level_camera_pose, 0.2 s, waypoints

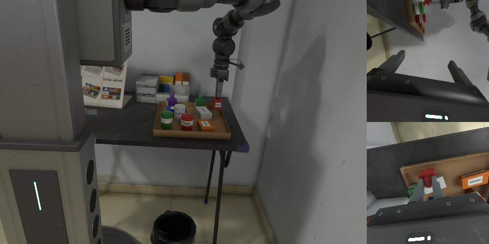R 180 361 1146, 0 100 0, 7 0 -100, 20. L -263 368 748, 94 9 33, 19 -94 -29, 110. Base. Camera 1193, 2 41 91, 100 -6 0
R545590536500600500507500400020 L434592437594509533519406471110 B500500500

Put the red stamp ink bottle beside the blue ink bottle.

R539579543500600500506500400018
